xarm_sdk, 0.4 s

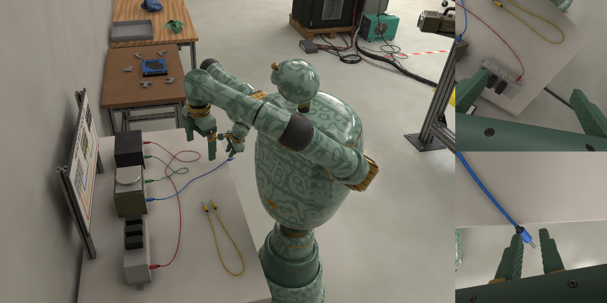R -1 -469 41, 5 -38 -92, -16 -91 37, 23. L 405 -71 497, 0 0 -100, 0 100 0, 110. Base. Camera 886 718 1180, -47 -64 -61, -80 59 0
right.set_servo_cartesian([-1.0, -469.4, 41.2, 158.1, -6.2, -7.7])
right.set_gripper_position(174)
left.set_servo_cartesian([405.5, -70.9, 497.4, 180.0, 0.0, 180.0])
left.set_gripper_position(850)
base.move(0.0, 0.0, 0.0)

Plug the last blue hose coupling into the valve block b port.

right.set_servo_cartesian([-12.4, -460.9, 18.5, 151.0, -5.3, 2.2])
left.set_servo_cartesian([405.5, -71.0, 497.4, 180.0, 0.0, 180.0])
